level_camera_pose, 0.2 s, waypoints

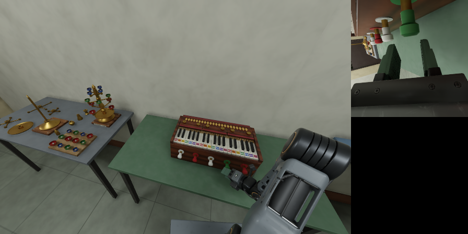R 285 695 372, -47 51 72, 60 78 -16, 36. Base. Camera 792, 0 62 79, 100 0 0
R571674343453551572560578484036 B500500500

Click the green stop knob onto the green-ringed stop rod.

R570666339453551572560578484076
